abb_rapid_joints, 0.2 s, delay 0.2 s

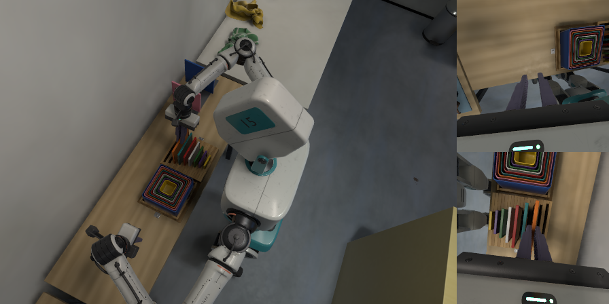R joints 104 39 -101 111 104 -73 -19, 414 -93 1005, 0 21 -98, 100 -3 -1, 7. L joints 90 85 -67 115 110 -104 35, 345 365 1088, 0 -21 -98, 0 -98 21, 24. Torso joints 400. Base. Camera 94 427 2172, 9 -43 -90, -91 -39 10
T_ROB_R: MoveAbsJ [104.4,39.4,-101.1,111.1,104.2,-72.9,-19.1], vmax, fine, tool0;
T_ROB_R: g_MoveTo 7.0;
T_ROB_L: MoveAbsJ [90.1,85.0,-67.3,114.6,110.5,-103.9,34.6], vmax, fine, tool0;
T_ROB_L: g_MoveTo 24.5;
Set_torso [400.2];
Set_base [0.0,0.0,0.0];

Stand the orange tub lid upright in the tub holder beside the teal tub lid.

T_ROB_R: MoveAbsJ [103.8,38.7,-101.5,111.0,103.3,-72.6,-18.6], vmax, fine, tool0;
T_ROB_R: g_MoveTo 22.0;
Set_base [-0.1,-0.1,0.0];
